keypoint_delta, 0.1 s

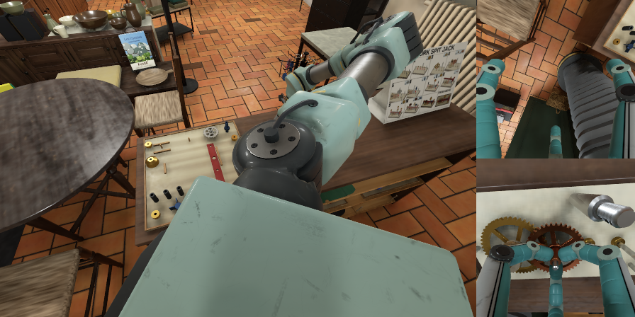R 202 599 590, 0 100 0, 97 0 -22, 8, tips 0 -12 132, 10 6 132, -10 7 132. L -458 277 20, 0 100 0, 32 0 95, 142, tips 0 82 147, 71 -41 147, -71 -41 147. Base. Head -71 53. Camera 652, 0 80 60, 100 0 0

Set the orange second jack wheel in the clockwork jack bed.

R500501499509499498493499502t500504496i494496496m506496496 L500500499500500501500500501 B500500500
